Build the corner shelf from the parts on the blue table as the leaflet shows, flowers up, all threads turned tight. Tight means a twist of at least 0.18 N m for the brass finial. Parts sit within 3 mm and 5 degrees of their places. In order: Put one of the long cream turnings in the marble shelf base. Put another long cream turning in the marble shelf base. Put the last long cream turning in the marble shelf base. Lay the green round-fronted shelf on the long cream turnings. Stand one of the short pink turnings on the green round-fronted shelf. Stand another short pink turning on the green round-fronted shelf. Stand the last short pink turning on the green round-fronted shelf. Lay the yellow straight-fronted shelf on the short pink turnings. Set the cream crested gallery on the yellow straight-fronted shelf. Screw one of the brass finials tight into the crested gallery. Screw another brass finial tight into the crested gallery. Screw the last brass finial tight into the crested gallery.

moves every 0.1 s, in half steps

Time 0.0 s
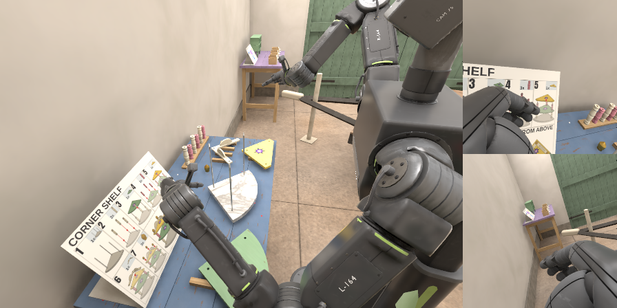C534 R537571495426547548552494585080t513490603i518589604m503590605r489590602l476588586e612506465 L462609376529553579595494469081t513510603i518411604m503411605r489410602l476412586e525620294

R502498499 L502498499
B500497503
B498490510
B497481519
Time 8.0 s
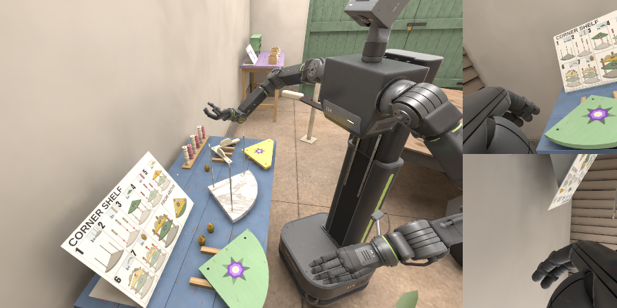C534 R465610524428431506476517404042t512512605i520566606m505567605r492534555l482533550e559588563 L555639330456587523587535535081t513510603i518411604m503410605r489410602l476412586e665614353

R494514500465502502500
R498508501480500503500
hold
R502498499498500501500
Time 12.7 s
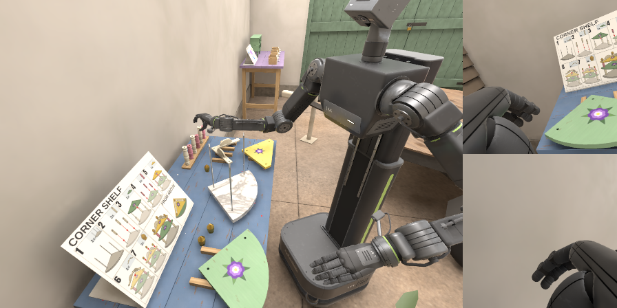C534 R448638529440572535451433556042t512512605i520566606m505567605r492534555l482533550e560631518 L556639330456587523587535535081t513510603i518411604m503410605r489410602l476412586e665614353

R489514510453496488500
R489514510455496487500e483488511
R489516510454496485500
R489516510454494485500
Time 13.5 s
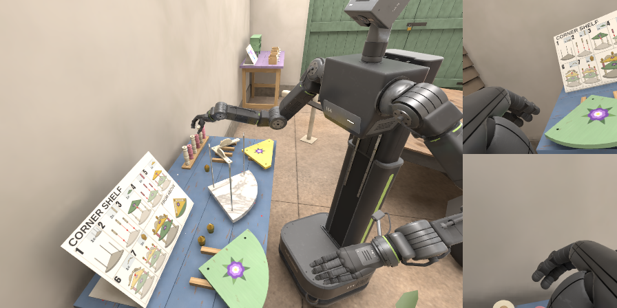C534 R444645530453587486441480578042t512512605i520566606m505567605r492534555l482533550e553627521 L556639330456587523587535535081t513510603i518411604m503410605r489410602l476412586e665614353

R491514510462496489500
R494510507469496490500
R498506505481498494500
hold
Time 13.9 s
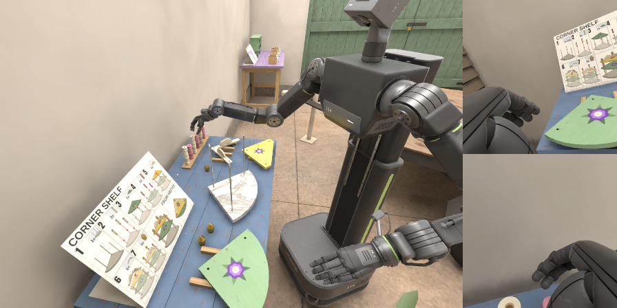C534 R443647531458585469438498579042t512512605i520566606m505567605r492534555l482533550e550624522 L556639330456587523587535535081t513510603i518411604m503410605r489410602l476412586e665614353

hold
hold
R498514494
R493526488
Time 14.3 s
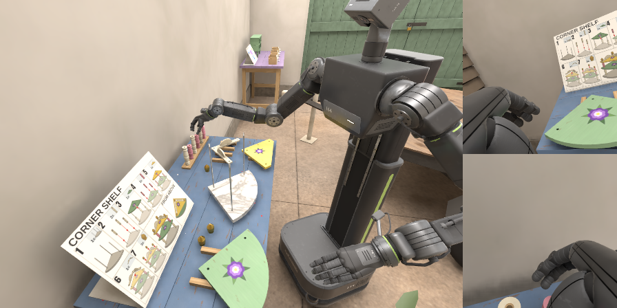C534 R442648531458585467438500579042t512512605i520566606m505567605r492534555l482533550e550624522 L556639330456587523587535535081t513510603i518411604m503410605r489410602l476412586e665614353

R491540480
R488546479
R491544480
R491538482
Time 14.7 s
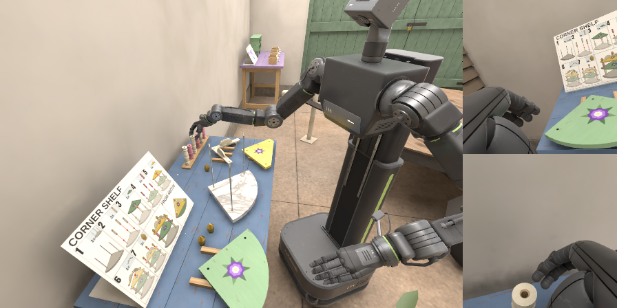C534 R440655527459585467438500579042t512512605i520566606m505567605r492534555l482533550e549624519 L556639330456587523587535535081t513510603i518411604m503410605r489410602l476412586e665614353

R496524489
hold
hold
Rt500503500i500497500m500497500
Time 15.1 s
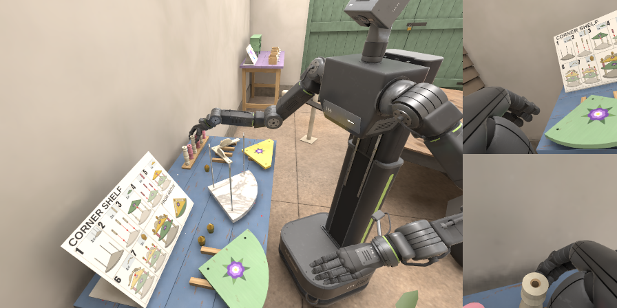C534 R440659526458585467438500579041t512512605i520566606m505567605r492534555l482533550e548624517 L556639330456587523587535535081t513510603i518411604m503410605r489410602l476412586e665614354

Rt500505500i500495500m500495500
Ri500495500m500495500
Rt500505500i500494500m500495500
Rt500504500i500494500m500495500
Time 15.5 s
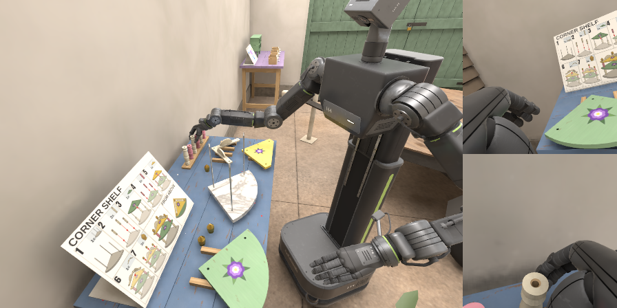C534 R440659526458585467438500579030t513517605i520560606m505560605r492534555l482533550e548624517 L556639330456587523587535535081t513510603i518411604m503410605r489410602l476412586e665614354

Rt500504500i500494500m500495500
Rt500504500i500494500m500495500
Rt500504500i500494500m500495500
Rt500505500i500494500m500495500
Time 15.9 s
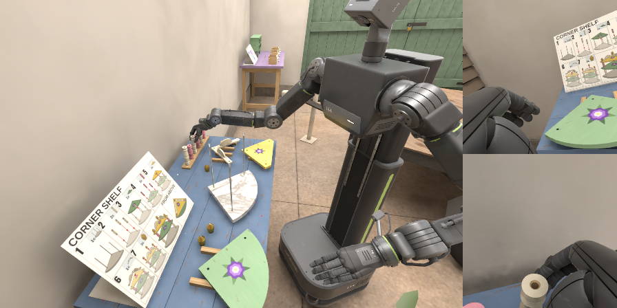C534 R440658526458585467438500579021t513521605i520554606m505554606r492534555l482533550e548624517 L556639330456587523587535535081t513510603i518411604m503410605r489410602l476412586e665614353

Rt500500499i500499500m500495500
Rt500502499i500497499m500499499
Rt501508498i499495498m500498498r500500499
Rt501511498i499494498m500498498r500500497l501500498
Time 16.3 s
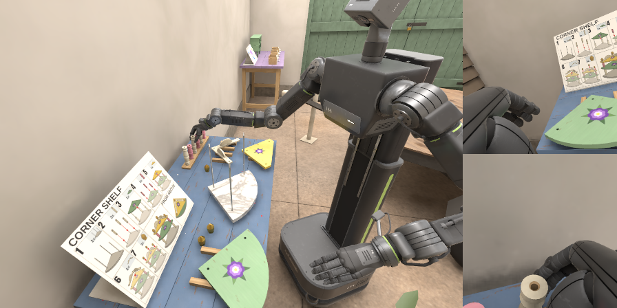C534 R440659526458585467438500579019t513520604i520552606m505553605r492534555l482533550e548624517 L556639330456587523587535535081t513510603i518411604m503410605r489410602l476412586e665614353

hold
hold
R500480500r500500498l500500498
R502458499m500497499r500500498
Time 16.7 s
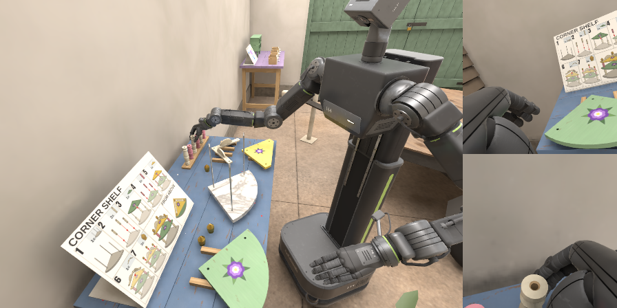C534 R439657526458585467438500579019t512521604i520552606m505553605r492534552l482533547e548624517 L556639330456587523587535535081t513510603i518411604m503410605r489410602l476412586e665614353

R510428492500494500500
R523410481500486500500r500500498l500500498e512498526
R544406464500474500500
R563412447500462500500
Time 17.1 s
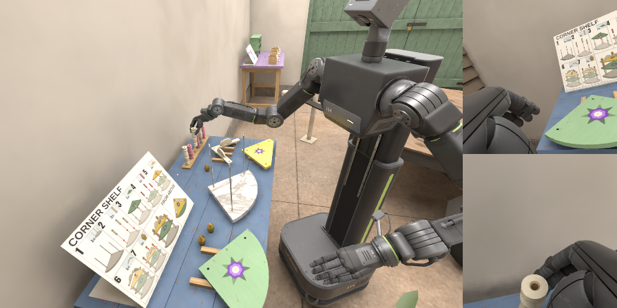C534 R444643522461585464431500573019t512521604i520552606m505553605r492534550l482533545e550624521 L556639330456587523587535535081t513510603i518411604m503410605r489410602l476412586e665613354

R576420436499454498500
R579424430499450498500r500501499l500501499
R580426428499450498500e532490565
R580426428498448501500e527468590
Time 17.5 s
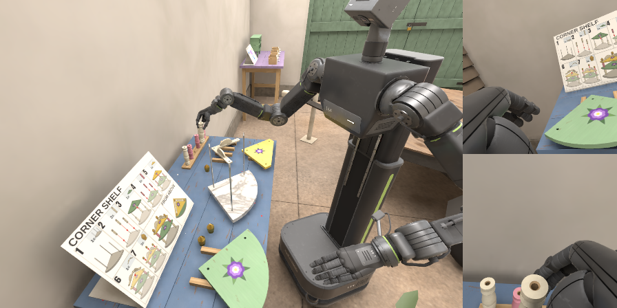C534 R457630510472585456414499552019t512521604i520552606m505553605r492534549l482534544e557626527 L556639330456587523587535535081t513510603i518411604m503410605r489410602l476412586e665613354

R582426427497448499500e521446609
R584428426497448499500r499501499e513428610
R584428426499448496500e505412605
R584428426499448496500e499400596
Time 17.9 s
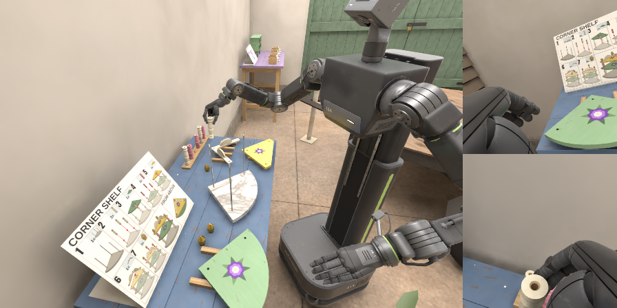C534 R471617497486585450403499525019t512521604i520552606m505553605r491535548l482534544e560615545 L556639330456587523587535535081t513510603i518411604m503410605r489410602l476412586e665614353

R584428426499448496500e494396583
R584428426497448499500e491400567
R584426426497450499500e483412547
R582426427499450496500e478420532
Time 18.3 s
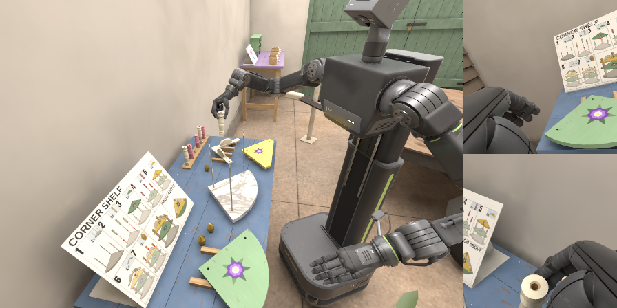C534 R485605484501585448400499496019t512521604i520552606m505553605r491535548l482534544e558599557 L556639330456587523587535535081t513510603i518411604m503410605r489410602l476412586e665614353

R582426427499450496500e472434517
R582426427499450498500e468444505
R581428430497450499500e466448500
R576430434497454499500e460454489
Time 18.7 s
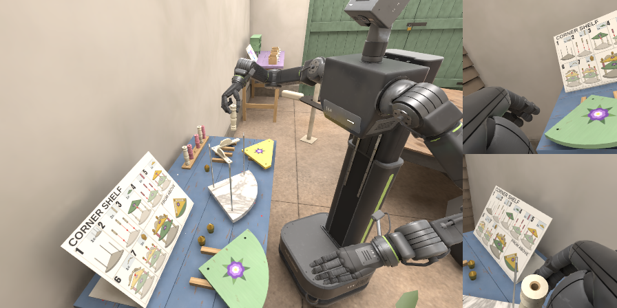C534 R499593472517585451405500468019t512521604i520552606m505553605r491535548l482534544e553588559 L556639330456587523587535535081t513510603i518411604m503410605r489410602l476412586e665613353

R561442446497462499500e466468489
R545456460497472499500e472476487
R528474477497482499500e481482490
hold
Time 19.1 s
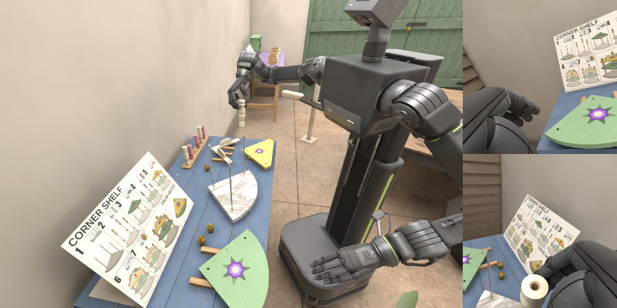C534 R506587465525585454411500454019t512521604i520552606m505553605r491535548l482534544e548583557 L556639330456587523587535535081t513510603i518411604m503410605r489410602l476412586e665613353

hold
hold
hold
R505512502502500499500
R506524504506500498500
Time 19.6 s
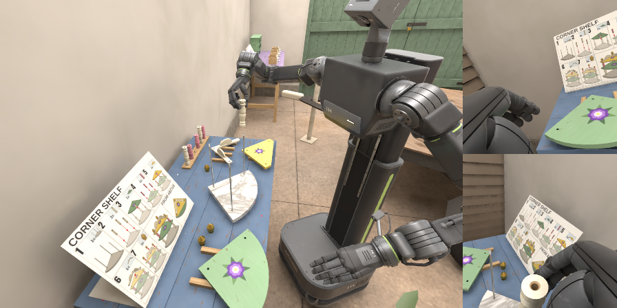C534 R507587465525585454412500453019t512521604i520552606m505553605r491535548l482534544e547583557 L556639330456587523587535535081t513510603i518411604m503410605r489410602l476412586e665614353

R508532504
R506532504504500499500
R503532503
R503528503
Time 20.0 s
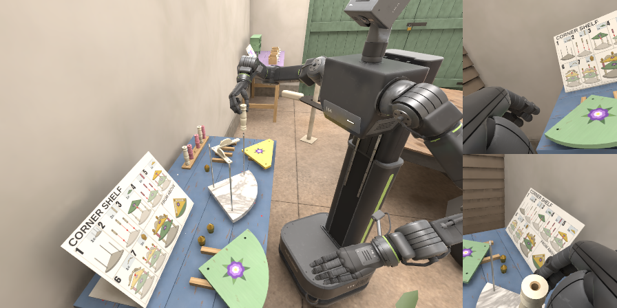C534 R507592466526586456412503453019t512521604i520552606m505553605r491535548l482534544e549583558 L556639330456587523587535535081t513510603i518411604m503410605r489410602l476412586e665614353

R503526501
R503524501
hold
hold
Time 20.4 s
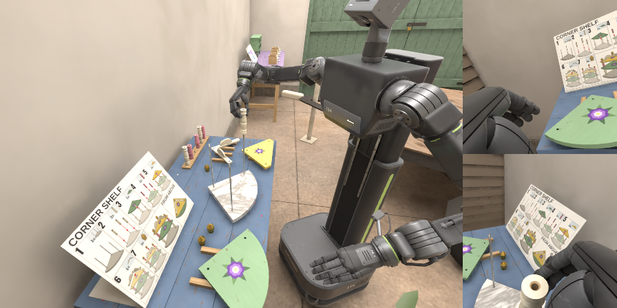C534 R507597466526586456412503453019t512521604i520552606m505553605r491535548l482534544e551584559 L556639330456587523587535535081t513510603i518411604m503410605r489410602l476412586e665614353

R503502501
hold
hold
hold
R503516501t502509498m500498500
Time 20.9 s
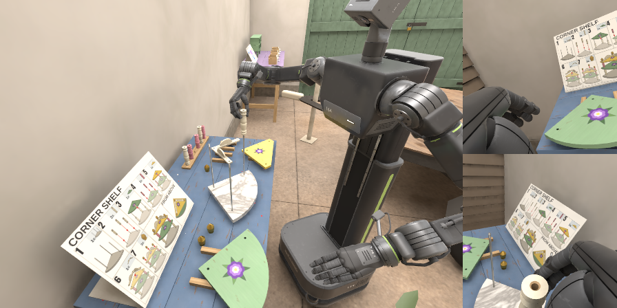C534 R507597466526586456412503453019t512521604i520552606m505553605r491535548l482534544e551584559 L556639330456587523587535535081t513510603i518411604m503410605r489410602l476412586e665614353

R501534502
R501564502
R501588502
R503608501
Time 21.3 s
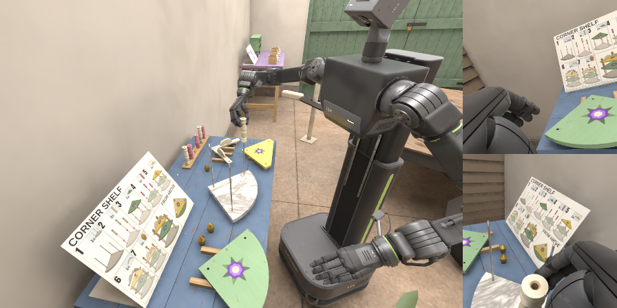C534 R507606466526586456412503453019t513521604i520553606m505553605r491535548l482534544e553586560 L556639330456587523587535535081t513510603i518411604m503410605r489410602l476412586e665614353

R503618501
R503624501
R503626501
R503626501
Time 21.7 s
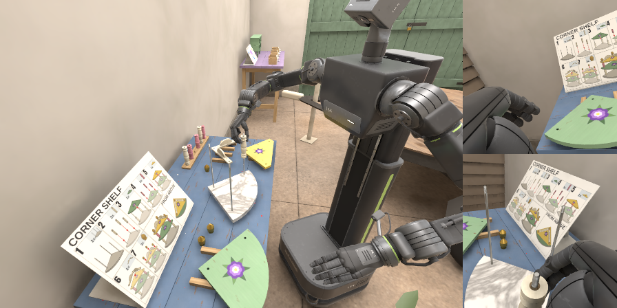C534 R507630466527586456412503453019t513521604i520553606m505553605r491535548l482534544e557592560 L556639330456587523587535535081t513510603i518411604m503410605r489410602l476412586e665614353

R504624500
R504612500
R503596501
R503572501
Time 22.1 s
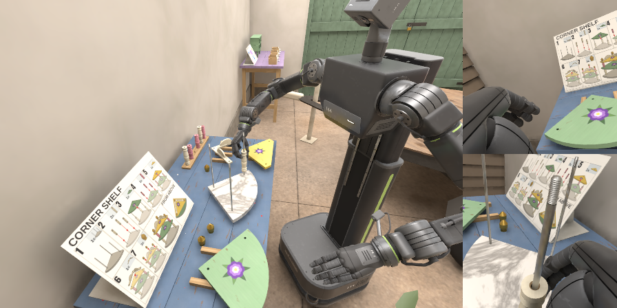C534 R507649466526586456412503453019t513521604i520553606m505553605r491535548l482534544e559600558 L556639330456587523587535535081t513510603i518411604m503410605r489410602l476412586e665614353

R503550501t501507499i500495499
R503528501t500502500i500498500m500499500
R503512501t500499500i500501500m500501500
Rt500499500m500502500
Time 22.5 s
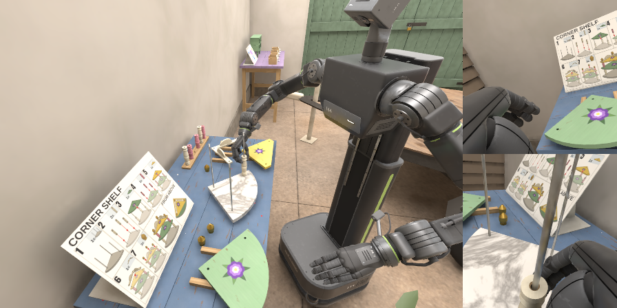C534 R507654466526586456412503453021t513520605i520554606m505554606r491535548l482534544e560603556 L556639330456587523587535535081t513510603i518411604m503410605r489410602l476412586e665614353

Rt500498500i499502500m500502500
Rt500498500i500503500m500503500
Rt500495500i500507500m500507500r500500501l500500501
Rt500491500i500512500m500512500l500499503
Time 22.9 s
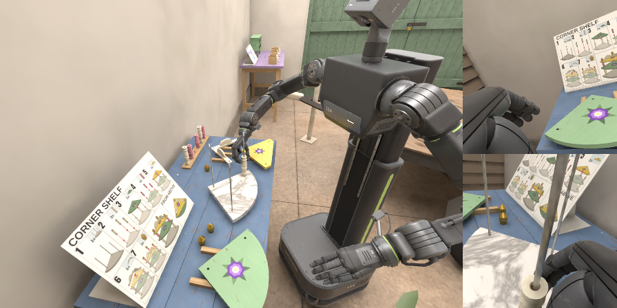C534 R508654466526586456412503453027t513518605i520557606m505557606r491535548l482534544e560603556 L556639330456587523587535535081t513510603i518411604m503410605r489410602l476412586e665614353

Rt500493500m500510500r500499505
Rt500497500l500500503
Rr500500503
Rr500500502l501500501
Rr500500502l501500501
hold
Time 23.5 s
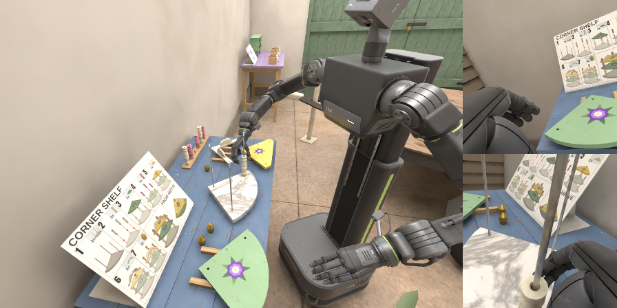C534 R507654466526586456412503453042t512512605i520567606m505567606r491534555l482534549e560603556 L556639330456587523587535535081t513510603i518411604m503410605r489410602l476412586e665614353

Rl500500501
hold
Rr500499501
hold
Rl501500501
R498490505
R494476513
R484454525500502500500
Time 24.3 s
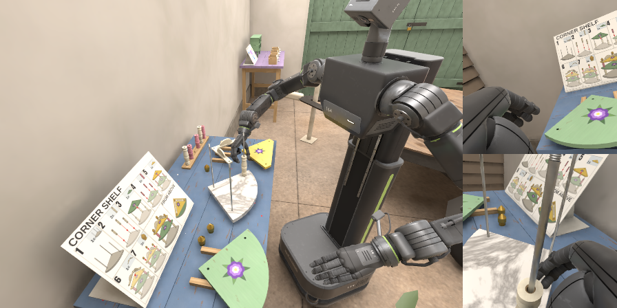C534 R507651467526586456412503453042t512512605i520567606m505567606r491533556l482533550e560602557 L556639330456587523587535535081t513510603i518411604m503410605r489410602l476412586e665614353

R470432541500506500500l500499500
R453434547500516500500
R438454546500530500500
R428480542500540500500
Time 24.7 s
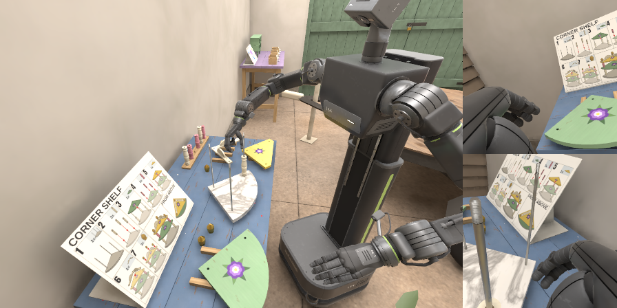C534 R498642474521586453407503463042t512512605i520567606m505567606r491533556l482532550e559595560 L556639330456587523587535535081t513510603i518411604m503410605r489410602l476412586e665614353

R424496537499546503500
R423504535499548503500
R425506534499548503500
R424508532501550502500
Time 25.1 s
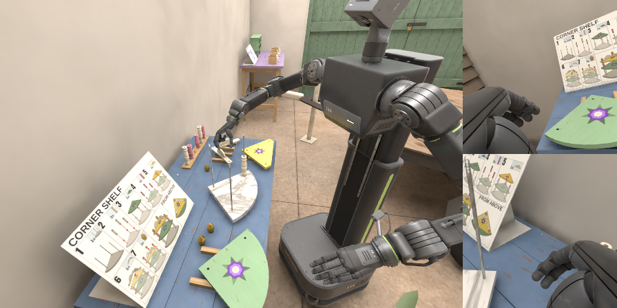C534 R484643480507586449401502490042t512512605i520567606m505567606r491533556l482532550e559598558 L556639330456587523587535535081t513510603i518411604m503410605r489410602l476412586e665614353

R424508532501550502500
R424510532501550502500
R424508532501550504500
R424508532501550504500
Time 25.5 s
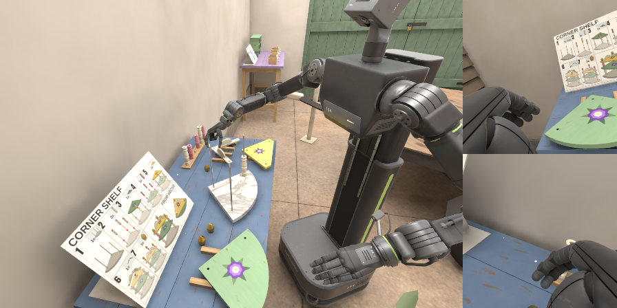C534 R471644486492586449402502518042t512512605i520567606m505567606r491533556l482532550e557605553 L556639330456587523587535535081t513510603i518411604m503410605r489410602l476412586e665614353

R424508530501550504500
R424508530499550503500
R424508530499550503500
R424508530501550502500
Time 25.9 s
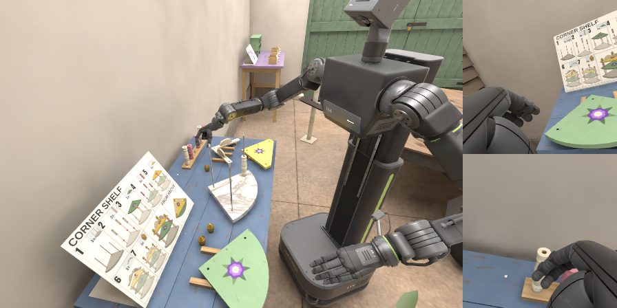C534 R457645491477585453411502545042t512512605i520567606m505567606r491533556l482532550e553612544 L556639330456587523587535535081t513510603i518411604m503410605r489410602l476412586e665614353

R424508530501550504500
R425508528501548504500
R425508528501548504500
R432508525501544502500
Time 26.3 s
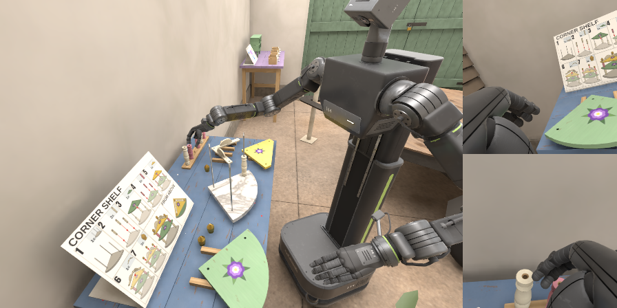C534 R443647497464585461427501568042t512512605i520567606m505567606r491533556l482532550e546615532 L556639330456587523587535535081t513510603i518411604m503410605r489410602l476412586e665614353

R444506521501538502500
R461504515501528502500
hold
hold
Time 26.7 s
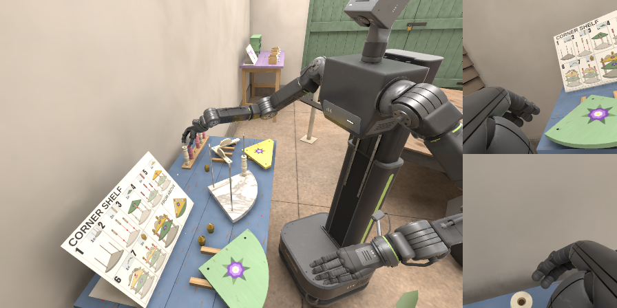C534 R436648499459585466437501578042t512512605i520567606m505567606r491533556l482532550e540615524 L556639330456587523587535535081t513510603i518411604m503410605r489410602l476412586e665614353

hold
hold
R497512499
R494524496
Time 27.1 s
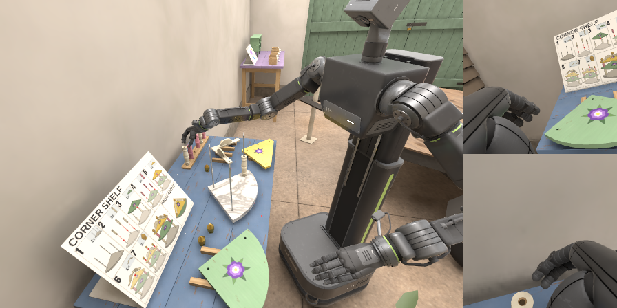C534 R436649499458585467438500579042t512512605i520567606m505567606r491533556l482532550e540615523 L556639330456587523587535535081t513510603i518411604m503410605r489410602l476412586e665614353

R492538495
R491544493e490498478
R491542493
R492534495
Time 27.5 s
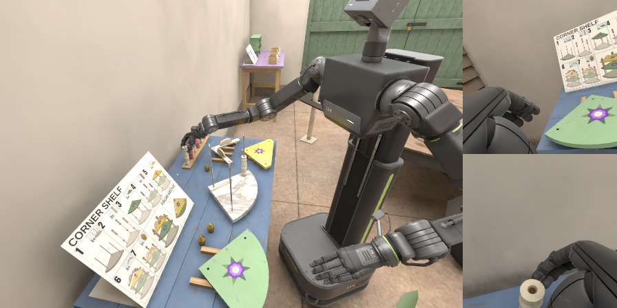C534 R434656497458585467438500578042t512512605i520567606m505567606r491533556l482532550e539615520 L556639330456587523587535535081t513510603i518411604m503410605r489410602l476412586e665613354

R497522497502502499500
hold
hold
Rt500503500i500496500m500497500
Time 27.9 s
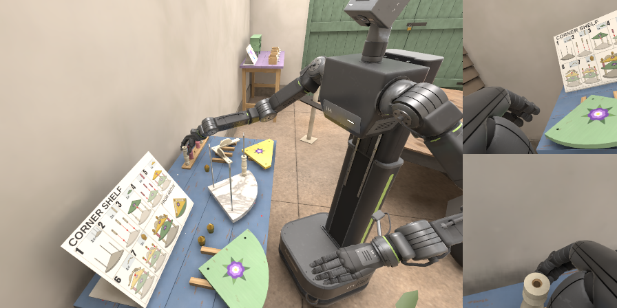C534 R434658497458585468439500579042t512512605i520567606m505567606r491533556l482532550e538615518 L556639330456587523587535535081t513510603i518411604m503410605r489410602l476412586e665613354

R501498502t500505500i500494500m500495500
Ri500493500m500495500
Rt500505500i500492500m500494500
Rt500505500i500492500m500494500
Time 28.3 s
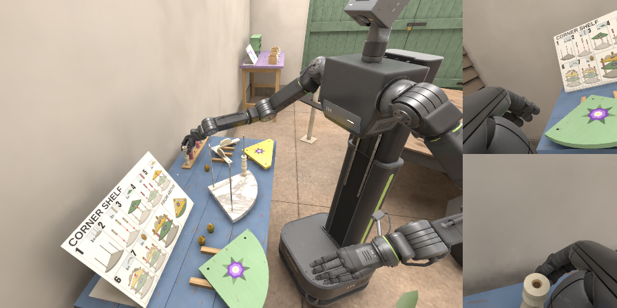C534 R434658497458585468439500579029t513517605i520558606m505560606r491533556l482532550e538615518 L556639330456587523587535535081t513510603i518411604m503410605r489410602l476412586e665613354

Rt500505500i500492500m500494500
Rt500505499i500492499m500494499
Rt500505500i500492499m500494500
Rt500501500i500497499m500495500
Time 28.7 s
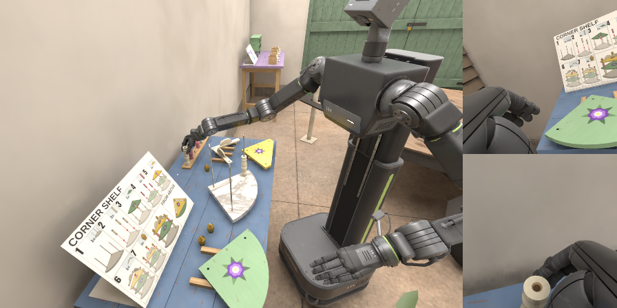C534 R434658497458585468439500579020t512520605i520551606m505554606r491533556l482532550e538615518 L556639330456587523587535535081t513510603i518411604m503410605r489410602l476412586e665613354

Rt500503499i499497499m500500499
Rt501509498i499496499m500499499r500501499l500501499
Rt501511497i499495498r500500497l501500498
Rt501510498i499494498m500497499
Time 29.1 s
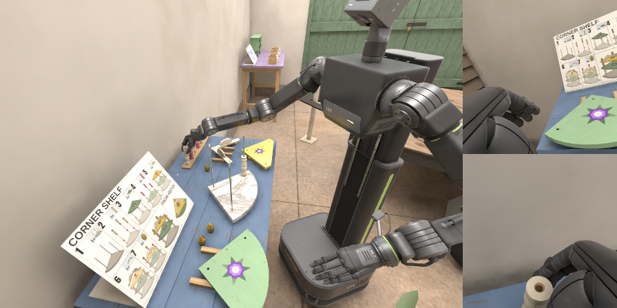C534 R434658497458585468439500579018t512522604i520551606m505555605r491534554l482533549e538615518 L556639330456587523587535535081t513510603i518411604m503410605r489410602l476412586e665613354

Ri499494498m500495498l501500498
Rr500500498l500500498
Rr500500498
Rr500500498l500500498
hold
